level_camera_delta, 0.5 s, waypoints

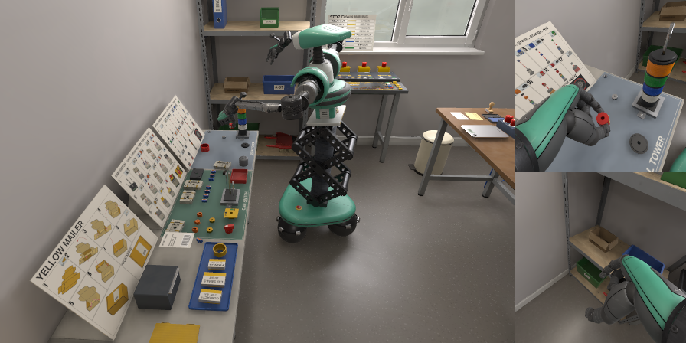R 80 621 2383, -37 92 -12, -31 0 95, 43, tips 15 7 124, 15 86 125, 6 44 74, -10 40 66, -21 39 60. L -157 788 1688, 23 92 30, 80 0 -61, 10, tips 15 -29 124, 16 -63 125, 7 -44 66, -10 -41 59, -21 -40 54. Base. Camera 942, -1 55 84, 100 1 0

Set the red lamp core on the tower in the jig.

R500500500500500500499t500500500i500500500m500500500r500500500l500500500 L548368647501500500490t500495499i500505499m500500500r500500500l500500500 B500500500
